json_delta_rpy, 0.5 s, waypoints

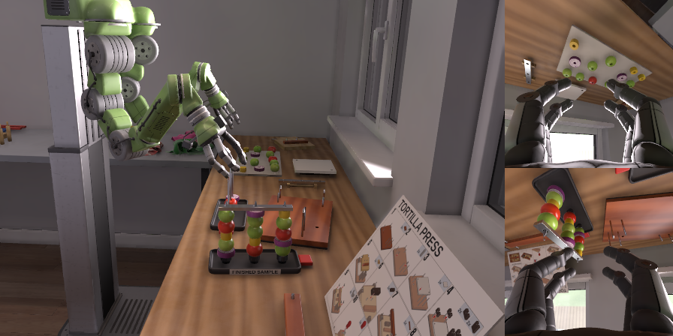R 475 -429 247, 59 -16 -79, 26 97 0, 44, tips 18 -30 147, 18 30 147, -18 30 146, -18 -30 147. L 418 299 226, 48 24 -85, -45 89 -1, 52, tips 19 34 147, 18 -34 146, -18 -34 146, -18 34 146. Base. Camera 537 -1549 585, -1 96 -29, 100 2 2

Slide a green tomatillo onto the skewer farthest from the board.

{"right": {"position": {"x": 0.0, "y": 0.2, "z": 0.1}, "thumb": {"thumb_x": 0.0, "thumb_y": -0.1, "thumb_z": 0.0}, "index": {"index_x": 0.0, "index_y": -0.5, "index_z": -0.1}, "middle": {"middle_x": 0.0, "middle_y": 0.0, "middle_z": -0.1}, "ring": {"ring_x": 0.0, "ring_y": -0.1, "ring_z": -0.1}}, "left": {"position": {"x": 18.0, "y": 95.8, "z": -56.8}, "rotation": {"roll": 0.6, "pitch": 0.1, "yaw": 3.4}, "index": {"index_x": 0.0, "index_y": -0.6, "index_z": -0.2}, "middle": {"middle_x": 0.0, "middle_y": 0.2, "middle_z": 0.2}, "ring": {"ring_x": 0.0, "ring_y": -0.3, "ring_z": 0.1}}}
